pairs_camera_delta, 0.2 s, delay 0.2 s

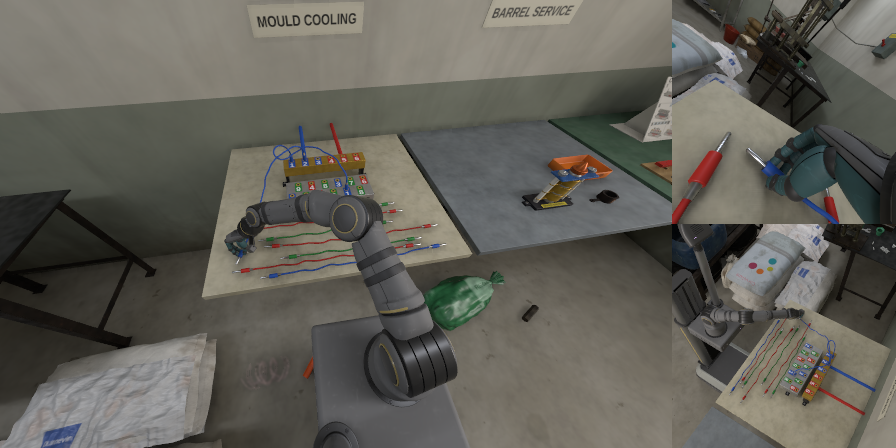R -328 96 769, -5 68 73, -99 -15 8, 8, tips 13 26 105, 22 47 105, 5 47 105. Base. Head -9 52. Camera 674, 0 -62 -78

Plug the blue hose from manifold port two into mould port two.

position x=+2 y=-35 z=-27 rotation rx=+0.1 ry=-0.3 rz=+0.3 grip=-8 thumb thumb_x=+3 thumb_y=+26 thumb_z=-10 index index_x=-4 index_y=-12 index_z=-5 middle middle_x=-1 middle_y=-10 middle_z=-5 | base forward=+0 left=+0 turn_left=+0.0
